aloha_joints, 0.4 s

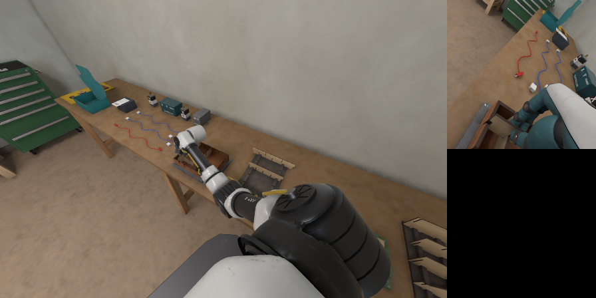R joints 31 7 76 17 -67 -17, 617 -255 85, 8 1 -100, 96 25 8, 0, tips 16 38 124, 24 51 126, 7 52 126, -10 43 56, -22 42 51. Torso joints 450. Base. Head -42 46. Camera 52 -57 704, 52 -46 -73, -66 -75 0
[0.537, 0.123, 1.323, 0.303, -1.164, -0.303, 0.00, 0.016, 0.038, 0.124, 0.024, 0.051, 0.126, 0.007, 0.052, 0.126, -0.010, 0.043, 0.056, -0.022, 0.042, 0.051, 0.450, 0.000, 0.000, 0.000, -0.725, 0.808]

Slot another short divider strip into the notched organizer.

[0.534, 0.122, 1.320, 0.303, -1.159, -0.305, 0.00, 0.018, 0.054, 0.119, 0.022, 0.043, 0.123, 0.005, 0.044, 0.122, -0.010, 0.043, 0.056, -0.021, 0.042, 0.051, 0.450, 0.000, 0.000, 0.000, -0.724, 0.808]
